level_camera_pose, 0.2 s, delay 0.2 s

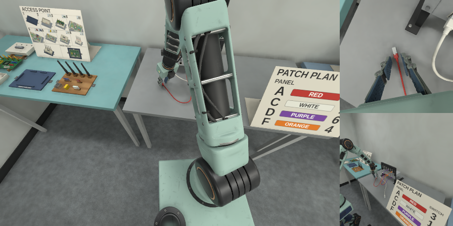R -41 604 599, -18 94 29, 83 -1 55, 30. Base. Camera 640, 0 85 53, 100 0 0
R490651400482594529583499555030 B500500500

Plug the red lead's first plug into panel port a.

R489653400482594529584499554030
